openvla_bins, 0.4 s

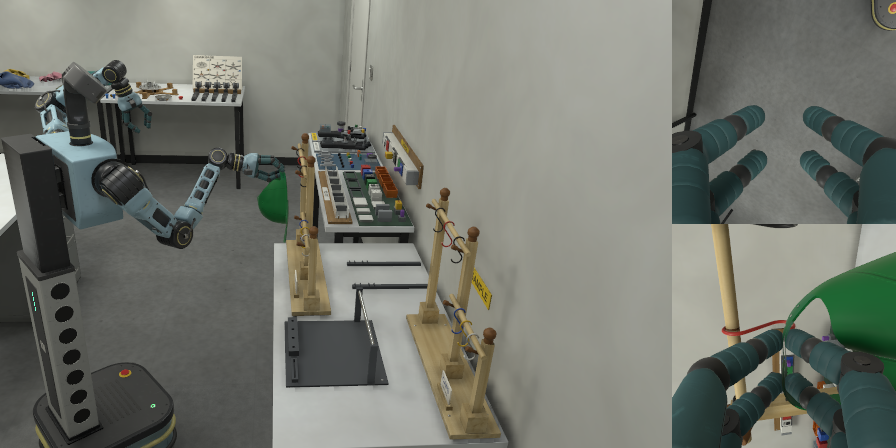R -199 -192 2049, 97 15 19, -22 90 38, 0, tips 18 -7 132, 19 7 132, -19 8 132, -19 -6 133. L -741 -372 2188, 25 79 55, -83 47 -30, 25, tips 18 21 131, 19 -21 131, -19 -21 131, -19 20 131. Base. Camera 1060, 5 -91 -42

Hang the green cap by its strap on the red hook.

152 131 130 129 127 127 0 128 128 128 128 128 128 128 128 128 128 128 128 128 128 128 128 128 128 58 128 128 128 128 128 128 128 128 128 128 128 128 128 128 128
